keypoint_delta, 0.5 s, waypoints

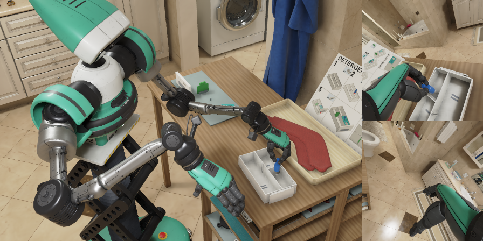R 38 807 685, 0 100 0, 92 0 -40, 96, tips 15 -12 123, 21 106 124, 4 106 125, -13 107 122, -28 104 102. L 286 1084 1096, 2 100 -3, -96 3 26, 3, tips 15 -36 124, 24 -53 126, 6 -55 125, -10 -43 56, -22 -41 51. Base. Camera 1196, -4 62 78, 100 7 0

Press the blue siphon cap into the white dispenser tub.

R501500501500501499500500499 L502524502504500499496500501t501490497i498507497m499506498r500500500l500500500 B500500499
